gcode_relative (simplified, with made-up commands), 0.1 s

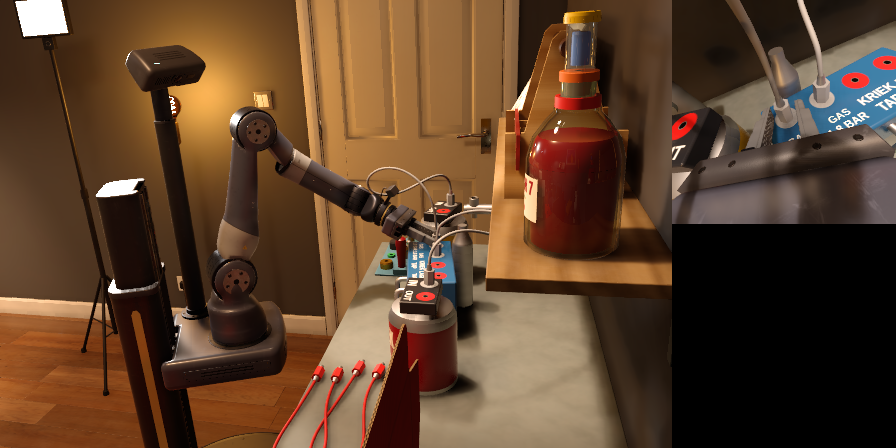R 574 -30 170, 77 -51 -39, -55 -84 0, 33. Base. Camera 171 -1407 733, 11 94 -34, 99 -14 -8

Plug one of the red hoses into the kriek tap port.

G91 G1 X-2.3 Y1.8 Z2.8 A0.3 B0.4 C0.0 S32.7
